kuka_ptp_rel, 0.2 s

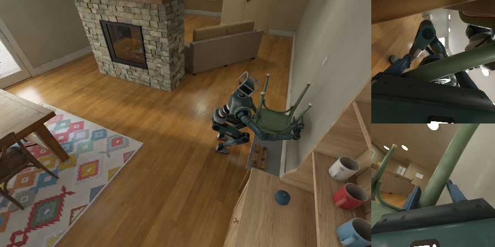R joints 60 37 -34 57 -13 76 -121, 590 -226 862, 8 86 50, 74 -39 55, 64. L joints 32 38 -75 50 -30 102 -70, 290 186 386, -48 -87 6, -33 25 91, 107. Torso joints 33. Base. Camera -265 -1763 2033, -15 71 -69, 98 21 0

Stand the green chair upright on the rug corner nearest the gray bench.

R: PTP_REL {A1 0.00, A2 -0.03, A3 0.02, A4 -0.09, A5 -0.02, A6 0.07, A7 -0.01}
R: GRIP(27.6)
L: PTP_REL {A1 0.08, A2 0.11, A3 -0.01, A4 0.20, A5 -0.08, A6 -0.18, A7 0.17}
L: GRIP(67.0)
